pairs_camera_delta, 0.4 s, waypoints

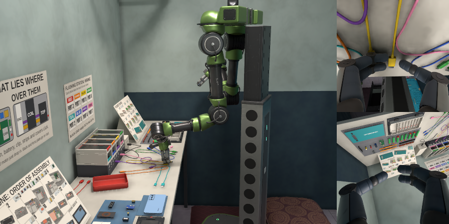R 224 -201 2564, -70 72 0, -4 -4 -100, 19, tips 0 -19 130, 12 17 131, -12 18 130. L -1 289 1982, 23 93 29, 10 -32 94, 22, tips 0 21 129, 12 -17 129, -12 -20 130. Base. Camera 735, -3 -97 -23

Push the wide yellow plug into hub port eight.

R: position x=-1 y=-3 z=-1 rotation rx=+0.0 ry=+0.0 rz=-0.1 grip=-1 thumb thumb_x=+0 thumb_y=+0 thumb_z=+0 index index_x=+0 index_y=+0 index_z=+0 middle middle_x=+0 middle_y=+0 middle_z=-1 | L: position x=+0 y=+1 z=+0 rotation rx=+0.3 ry=+0.0 rz=-0.2 grip=+3 thumb thumb_x=+0 thumb_y=+1 thumb_z=+0 index index_x=+0 index_y=-6 index_z=+3 middle middle_x=+0 middle_y=-1 middle_z=+0 | base forward=+0 left=+0 turn_left=+0.0
